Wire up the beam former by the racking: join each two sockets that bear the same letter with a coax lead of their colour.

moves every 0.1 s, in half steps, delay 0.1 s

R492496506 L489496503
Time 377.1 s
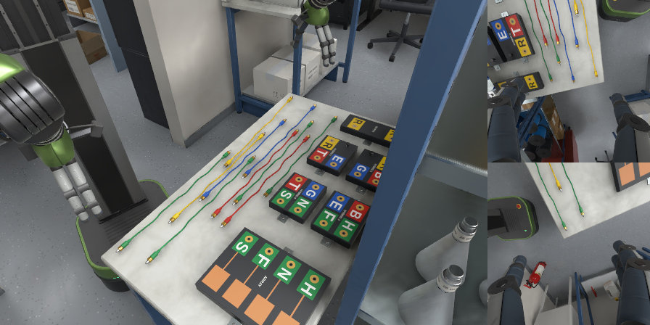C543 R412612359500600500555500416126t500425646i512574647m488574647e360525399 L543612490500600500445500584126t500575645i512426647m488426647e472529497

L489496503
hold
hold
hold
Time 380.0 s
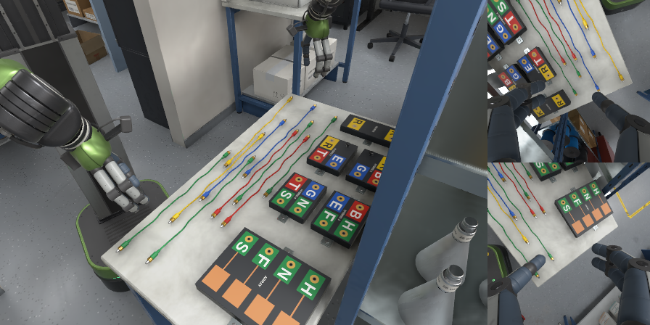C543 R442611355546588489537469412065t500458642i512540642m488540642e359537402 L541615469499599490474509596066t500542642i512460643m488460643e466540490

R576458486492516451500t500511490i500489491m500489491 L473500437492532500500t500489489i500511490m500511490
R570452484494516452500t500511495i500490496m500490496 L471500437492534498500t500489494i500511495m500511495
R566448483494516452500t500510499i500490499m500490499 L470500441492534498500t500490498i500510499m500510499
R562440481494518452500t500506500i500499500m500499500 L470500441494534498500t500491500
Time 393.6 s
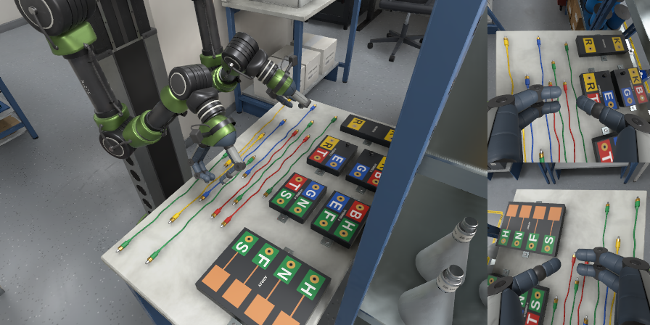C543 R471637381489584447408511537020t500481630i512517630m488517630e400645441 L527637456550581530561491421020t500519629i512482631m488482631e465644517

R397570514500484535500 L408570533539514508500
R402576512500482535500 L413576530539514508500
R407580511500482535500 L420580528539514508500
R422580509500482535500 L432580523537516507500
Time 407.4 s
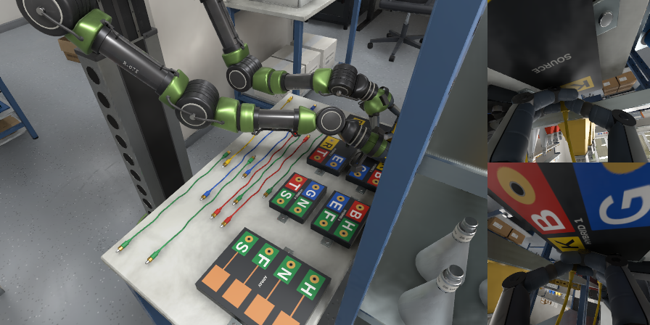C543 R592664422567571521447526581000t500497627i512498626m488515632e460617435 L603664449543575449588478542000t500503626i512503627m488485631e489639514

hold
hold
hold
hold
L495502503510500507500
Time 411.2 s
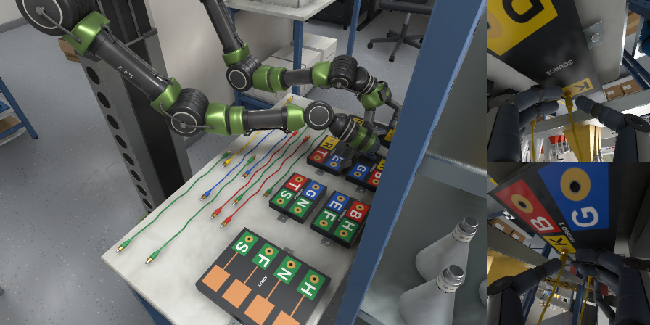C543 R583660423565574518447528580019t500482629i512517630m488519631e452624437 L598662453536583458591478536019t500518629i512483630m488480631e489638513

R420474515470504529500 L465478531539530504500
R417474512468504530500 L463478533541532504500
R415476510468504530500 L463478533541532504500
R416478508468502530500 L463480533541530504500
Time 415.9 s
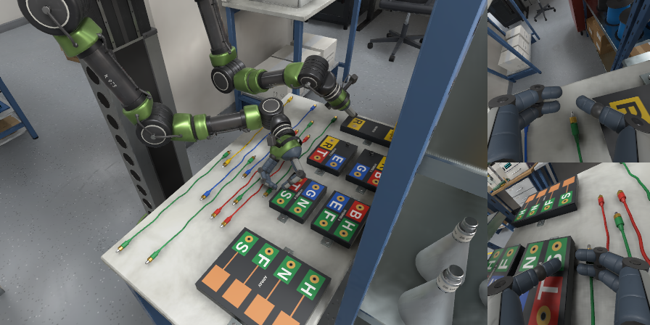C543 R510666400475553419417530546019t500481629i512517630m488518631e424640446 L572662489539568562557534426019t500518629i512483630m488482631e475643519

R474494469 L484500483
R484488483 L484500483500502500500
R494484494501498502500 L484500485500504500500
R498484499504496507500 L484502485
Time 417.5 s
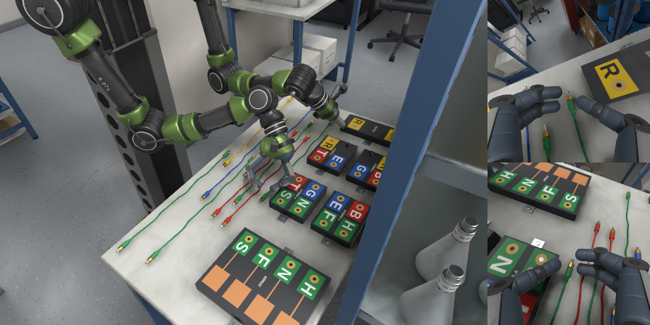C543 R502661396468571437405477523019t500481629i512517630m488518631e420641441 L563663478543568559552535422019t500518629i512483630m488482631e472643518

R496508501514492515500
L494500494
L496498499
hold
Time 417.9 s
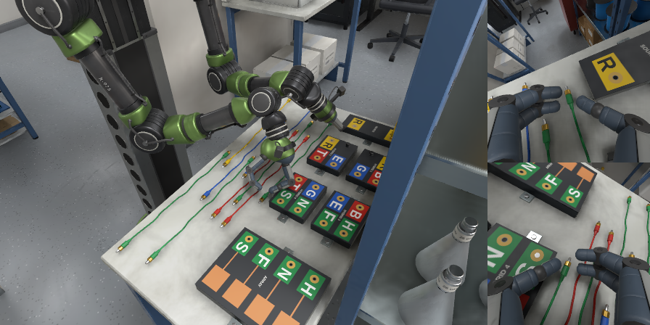C543 R501662396464573441407468516019t500481629i512517630m488518631e422640440 L562663476544568558551535421019t500518629i512483630m488482631e472643518

hold
L501502504501510498500t500499499m500501499
L501506509503520497500t500496498i500503499m500504498
L504510514504528495500t500499499i500501500m500502499
L504512516506528494500t500496498i500503499m500503499
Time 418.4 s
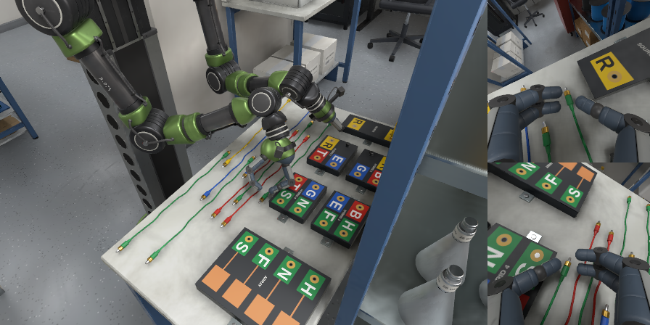C543 R501662396464573441407468517019t500481629i512517630m488518631e422640440 L562664476548567556546535418016t500517628i512484630m488483630e471643520

L502520513504524495500t500502502i500499501m500499501
L501528509503518497500t500499500i500501500m500501500
L501530504t500502502i500499501m500500501
L499528502502506499500
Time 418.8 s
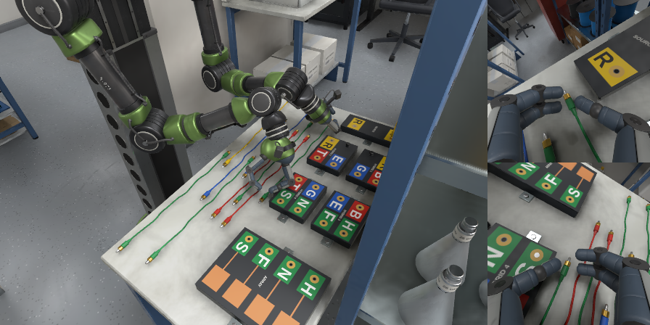C543 R501662396464573441407468517019t500481629i512517630m488518631e422640440 L563667478557565551536536414015t500516629i512485630m488484630e466644525

L499522502t500501501
L498516501
hold
hold
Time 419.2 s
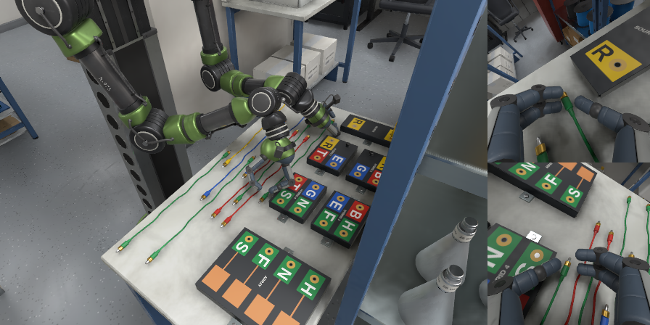C543 R501662396464573441407468517019t500481629i512517630m488518631e422640440 L563670478558564550535536413014t500516629i512484631m488484631e465644526

hold
L497506503t500496501i500505500m500505500
hold
L497506503i500505500m500505500
Lt500496501i500505500m500505500
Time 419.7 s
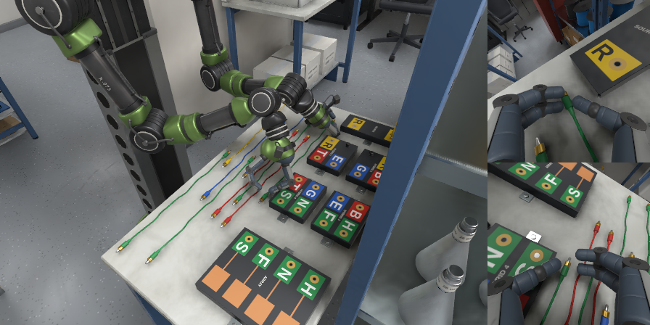C543 R501662396464573441407468517019t500481629i512517630m488518631e422640440 L563671478558564550535536413008t500512628i512487631m488486631e465645526

Lt500501501i500505500m500501500
Li500505500
Lt500499500i500502500
Lt500492495i500505497m500507497
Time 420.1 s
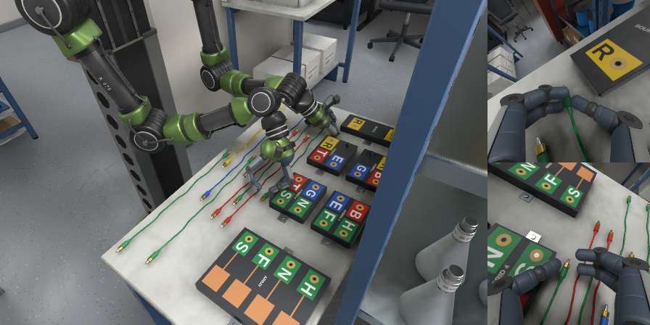C543 R501662396464573441407468517019t500481629i512517630m488518631e422640440 L563671478558564550534536413004t500511629i512493631m488487631e465645526

Lt500484489i500510493m500513493
Lt500481484i500514489m500518489
R503496505 L497498503t500485488i500511492m500519489
R509494513 L499486504498496499500t500486491m500520489
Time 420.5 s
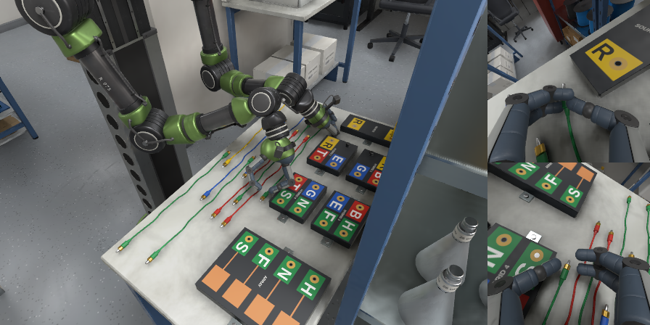C543 R501662396464573441407468517019t500481629i512517630m488518631e422640440 L563671478558564550534537414000t500505625i512499627m488487630e465645526

R519492527 L505470512498490499500t500487492i500507496
R529494542498500501500 L516454522498482499500t500488493
R541496559 L529448540500474500500t500491495i500504498m500517491
R551500572495500503500 L544448560500466500500t500494497i500501499m500514492
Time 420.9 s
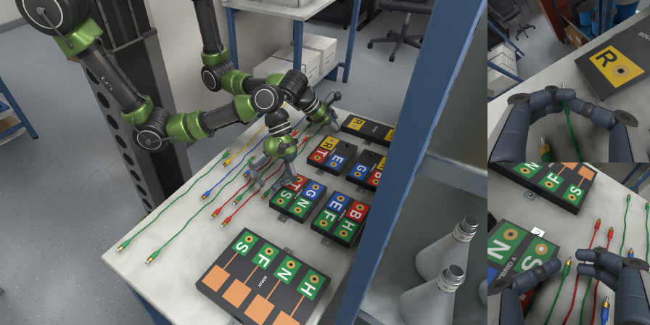C543 R504661399464572441407468517019t500481629i512517630m488518631e425639441 L564668480556565552538536415000t500505626i512500626m488487631e466644525

R558502578495500503500 L553456573500460500500t500497499i500499500m500512493
R559504581493500504500 L558466578500458500500
R552506570 L553476573502460501500i500501499
R543510559495500503500 L546486562502466499500
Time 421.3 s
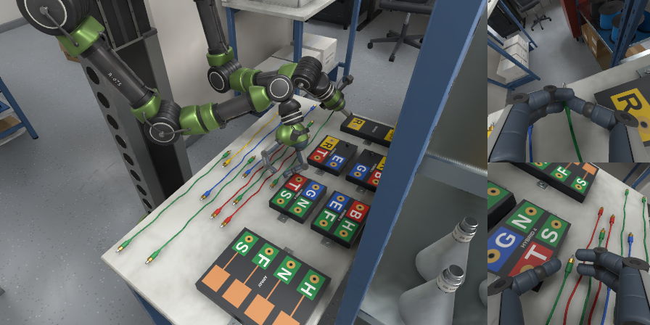C543 R513662411463570439408466518019t500481629i512517630m488518631e433636445 L572660491544565562555536424000t500506627i512498628m488487631e473643520

R527510542 L530490545502474499500
R514508523 L516494524
hold
Lt500495499i500502499m500513492
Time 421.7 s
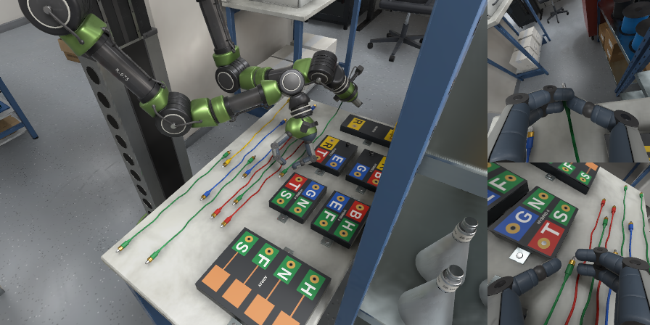C543 R519663420462568437408465519019t500481629i512517630m488518631e439633448 L578659500533564569567536435000t500506627i512498628m488487631e479642518

hold
hold
hold
hold
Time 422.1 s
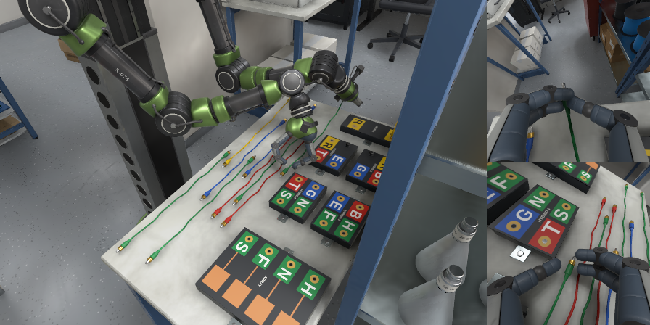C543 R519664420462568437408466519019t500481629i512517630m488518631e439633448 L579658500532564570567536435000t500506628i512498628m488487632e480642518

L498500499
hold
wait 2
R493508504508512494500 Lt500496498m500514490
R489518507516520488500t500502499i500499500m500498499
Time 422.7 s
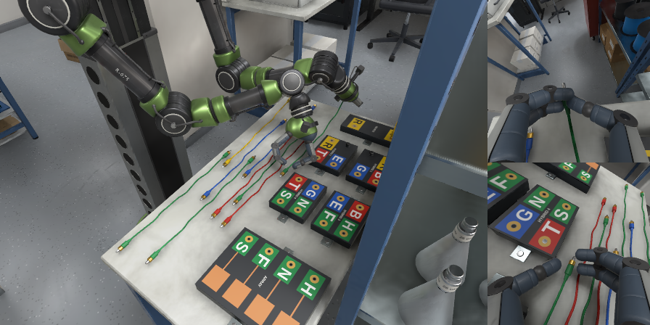C543 R519664420462568437408466519019t500481629i512517630m488518631e439633448 L579659500532564570567536435000t500506628i512498628m488487632e480642518

R487528509519524485500t500502500m500498500
R489532507517518486500t500503499i500498500m500497499
R492532506511512493500t500506497i500496498m500495498
R495528503t500500501i500500501m500500501
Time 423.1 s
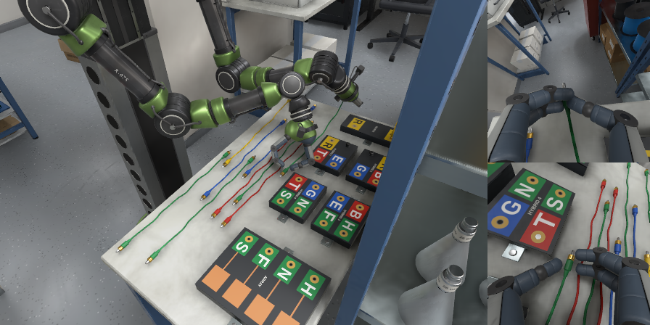C543 R518668421460576448408470526016t500483629i512516630m488516630e438633447 L579659500533564570567536435000t500506628i512498628m488487631e480642518

R496522501m500501501
R498518499t500497502
Lt500496499
Rt500496502
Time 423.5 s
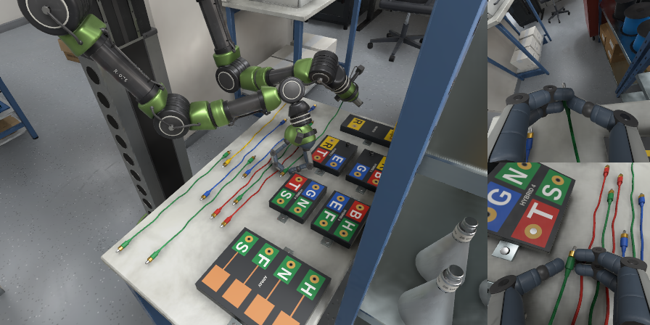C543 R518671422460577451409470528013t500486628i512516631m488515631e438633447 L579659500533564570567536435000t500506628i512498628m488487631e480642518

R496510501
Rt500495503
Rt500494504
Rt500493504
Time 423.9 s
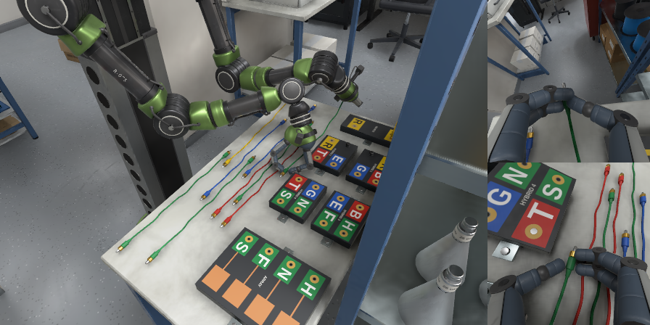C543 R518671421460578451408471528013t500486627i512516631m488516630e438633447 L578659500533564570567536435000t500506628i512498628m488487631e480642518

Lt500497499m500515489
Rt500494505i500499500
Rt500501503i500495500m500495500
Rt500502502
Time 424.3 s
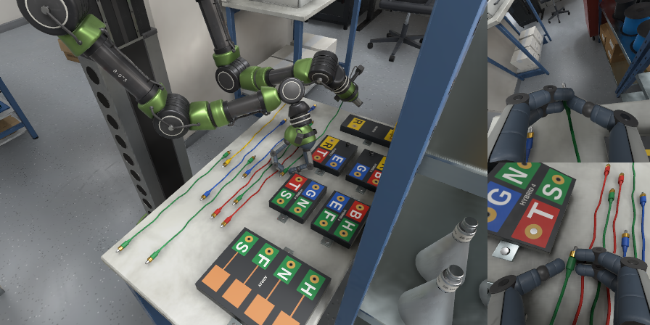C543 R518671421460578451408471528013t500486627i512516631m488516630e438633447 L578659500533564570567536435000t500506628i512498628m488488631e480642518

Rt500503502i500495500
Rt500503501i500495499m500495500
Rt500504501i500495500
Rt500499501i500495500
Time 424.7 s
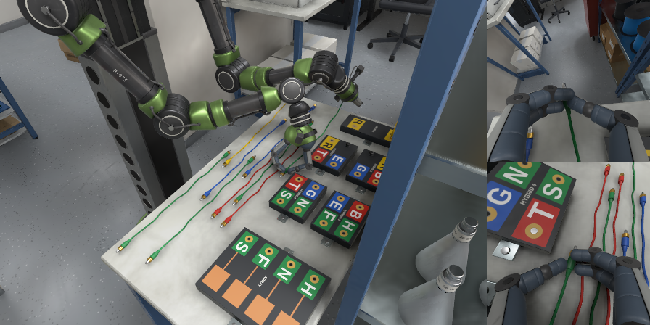C543 R518671422460578451408470527005t500490629i512510631m488514630e438633447 L578659500533564570567536435000t500506628i512498628m488488631e480642518

Ri500495500m500500501
Rt500504497i500498498m500496499
Rt500512491i500493494m500490495
Rt500519485i500488491m500484492
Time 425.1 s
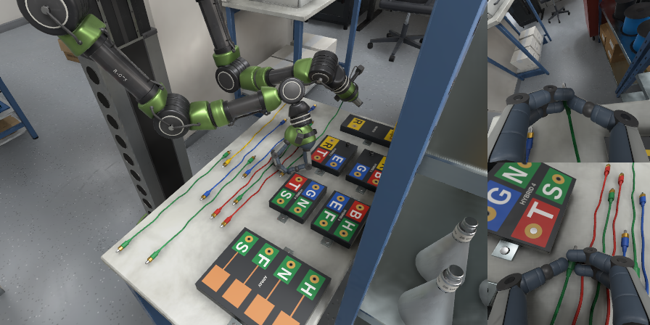C543 R518672422460578451409470527002t500491629i512505630m488514630e438633447 L578659500533564570567536435000t500506628i512498628m488488631e480642518

R496502501i500488492m500483491 L498490499
R496490501t500514490i500491494m500481491 L498476499
R494472498499504496500i500492495m500481490 L497456495494496500500
R495452496501510490500m500480489 L495434488487492500500
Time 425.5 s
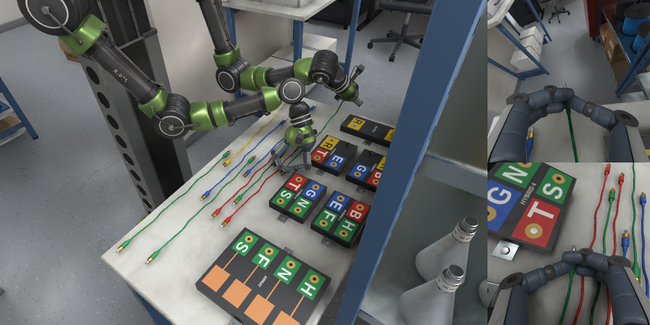C543 R518672422460578451409470527000t500496625i512500626m488515630e438633447 L579658500533564570567536435000t500507628i512498628m488488631e480642518

R497430491504520480500t500511494i500495497m500484491 L491416474479484500500
R498414485506526475500t500507497i500497499m500486493 L488400457473478500500
R499402475507532471500t500504499i500499500m500489494 L485396435468474501500
R500396466507534471500t500504499i500499500m500489494 L480396414466474502500
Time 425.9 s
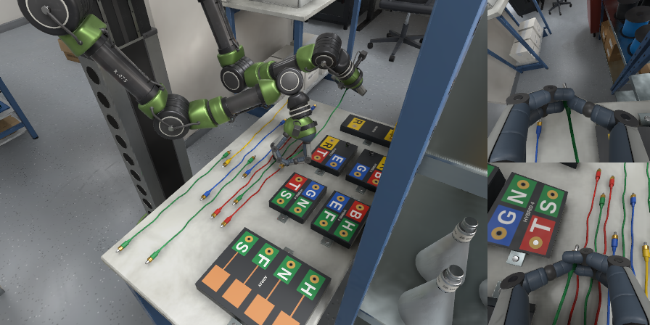C543 R517662421463582456409477535000t500496626i512501627m488514631e438633446 L578646496528571565571530437000t500507628i512498628m488488631e485640514

R500396454507534469500i500499499 L477404399464474501500
R499398448506534468500 L472414387464474501500
R500404437506532468500 L470426380463472499500
R500410431506532468500 L467436375463474499500
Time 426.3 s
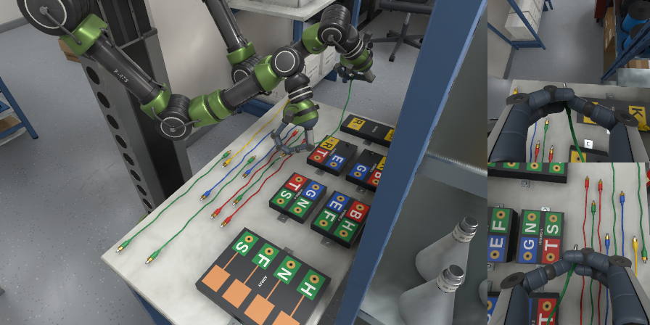C543 R518646414471589466415491551000t500495627i512502628m488514631e441631443 L575630480519583553580518443000t500507628i512498628m488488631e496633503

R503416421506532468500t500506498i500497499m500488493 L466446372463474497500
R503422415504532468500 L465454370463476497500
R503432409504532468500 L466464366461476496500
R502440404502532465500 L466470366461478496500
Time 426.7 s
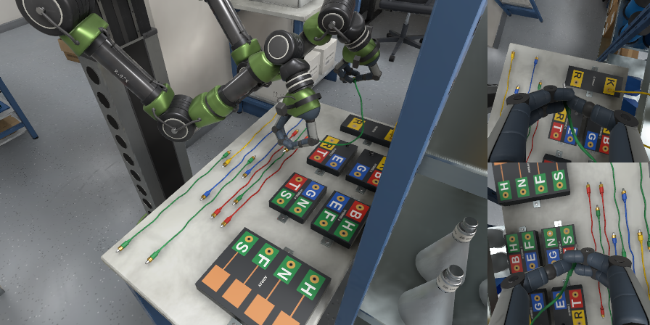C543 R519632402482595474425504566000t500495628i512502629m488514631e445629437 L570621459513592537588507453000t500507628i512498628m488488631e500626492

R503450401502532465500 L466478366459478496500
R505456397503530463500t500505497i500497497m500487491 L466484366459478496500
R504466392503530463500 L465492364459480496500
R504476390503528463500 L465498364458482495500
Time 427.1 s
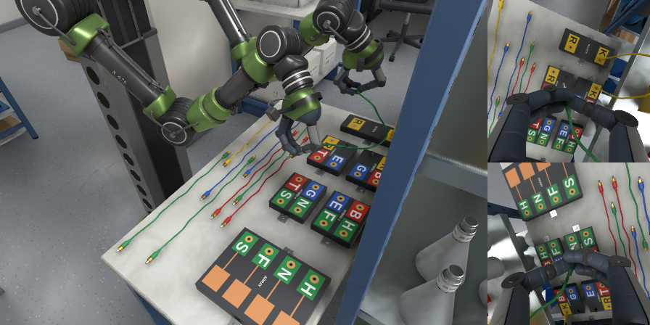C543 R521623386497597478441516579000t500495628i512502629m488514631e448626429 L564617436511598517594495465000t500507628i512498628m488488631e500621482

R504488390503528463500 L465504364458484495500
R504500390502526461500 L464512365458484495500t500496499i500503498m500516488
R504514392502524461500t500507496i500496497m500485490 L465520368458484495500t500493498i500505497m500517486
R503526394502524459500t500505498i500497498m500487491 L465528370456486495500t500491496i500506496m500518485
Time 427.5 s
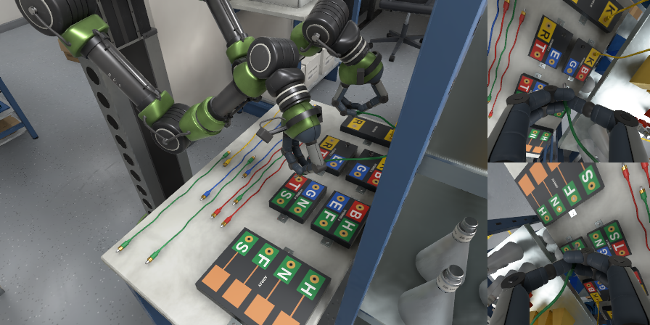C543 R522620368514597479458525587000t500495628i512502628m488514631e446625421 L559618413513599496596486477000t500507628i512498628m488488631e496618476

R504540399502522459500t500506497i500496497m500485490 L466538372456488495500t500489494i500507495m500520483
R504554405504522459500t500508495i500494496m500483488 L465548374456490495500t500488493i500508494m500521482
R503568415505520458500t500511493i500493495m500482487 L468560379456490495500t500486491i500509493m500523480
R502578425505520458500t500512492i500491494m500480486 L470572386455492497500
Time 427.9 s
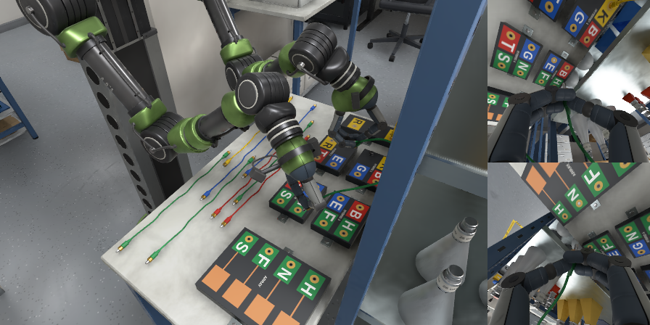C543 R524626350533592478477530592000t500495628i512502628m488514631e439628416 L554623390517595473597479489000t500506628i512500627m488488631e491618473

R500590439505518456500t500514490i500491493m500479484 L472590399453494498500t500485491i500509493m500524480
R500598454505518456500i500490493m500478484 L476604413453494498500t500486492
R497598468507516456500t500515490 L481610433453496498500
R498592480507516456500m500477483 L487608454454496499500
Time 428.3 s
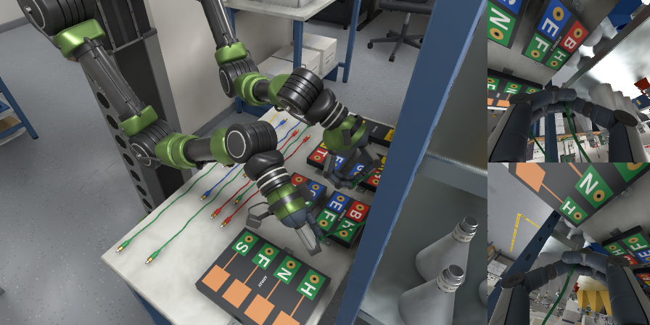C543 R525640338552582477495530595000t500496627i512500627m488514631e430633416 L549637372520585451597476499000t500506628i512501627m488488631e486621474

R497578489508514461500t500513492i500492495m500478484 L491596474458498502500
R497564497509512465500t500509496i500495497m500481487 L495582490462498501500
R498542499506508475500t500505498i500497498m500483488 L498556499472498502500t500488494i500507495m500523481
Rt500503500i500499499m500485490 L499532504t500491497i500505497m500521483
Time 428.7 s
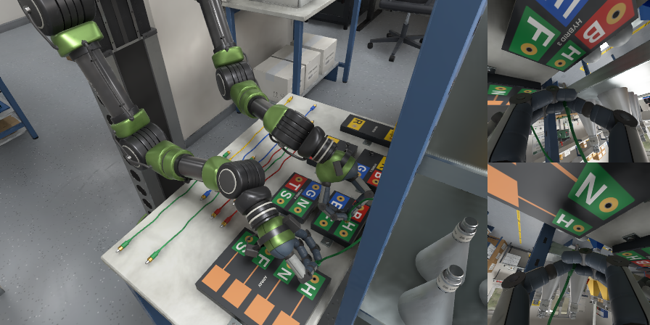C543 R525654335567570476509525596000t500496627i512500627m488514631e423637419 L548653364521571432597477506000t500506628i512501627m488488631e483626480

R499506502m500485489 Lt500495499i500502498m500518485
Rt500504499 Lt500496500i500500499m500516488
hold
L499498502
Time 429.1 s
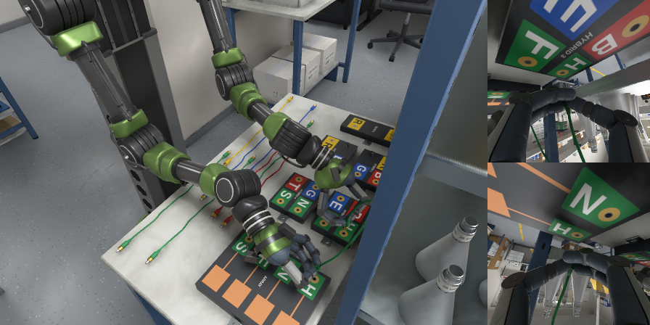C543 R525657335571565475512523597000t500495629i512501628m488514631e421638420 L548657364521566428597478509000t500506629i512500628m488488631e482628482

hold
hold
R501496504 L499496504
L501496504
R501496504
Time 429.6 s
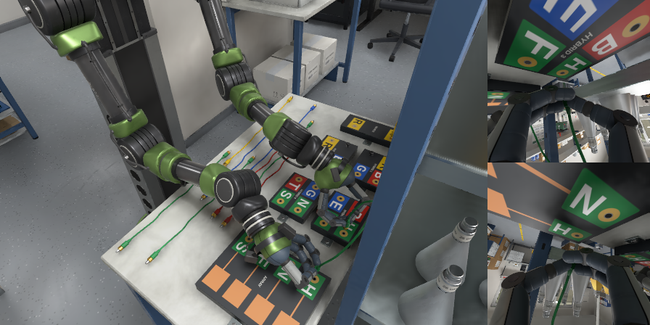C543 R525657335571566475512523597000t500495629i512501628m488514631e421638420 L548657364521566428597478508000t500507629i512499628m488488632e482628482

L501498504
hold
hold
R499502502494498492500
R502508501488496484500 L499500504498500499500
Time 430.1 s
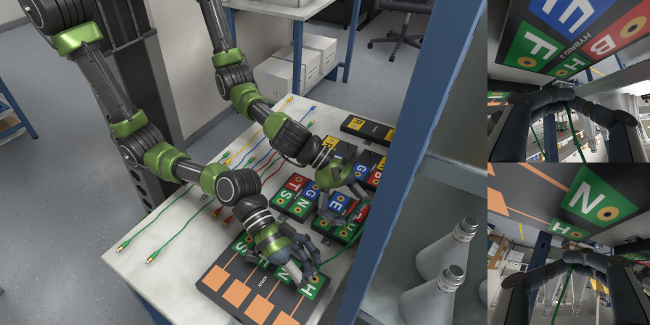C543 R525656336571566475512523596000t500495629i512501628m488514631e421638420 L548657365521566428597478508000t500507629i512499628m488488632e482628482

R500512500482494478500 L498508506493502496500
R501512502480494475500 L496516507488502492500
R501512502 L496520507
R501516504493496489500 L496518505493502496500
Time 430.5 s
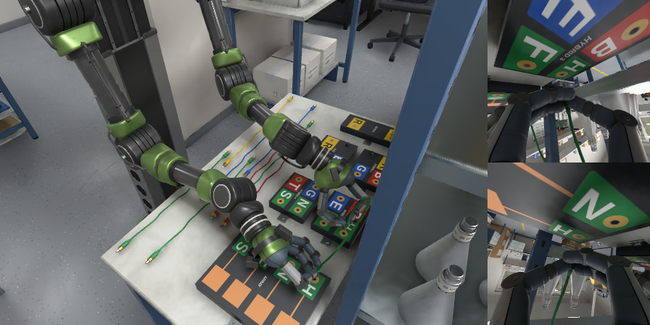C543 R526658335578556472513530595000t500495629i512501628m488514631e418639423 L548658365522564426597476509000t500507629i512499628m488488632e482629483

R499514502497498497500 L499516504
R498514501 L499514504
R498508501 L499508504
L499504504
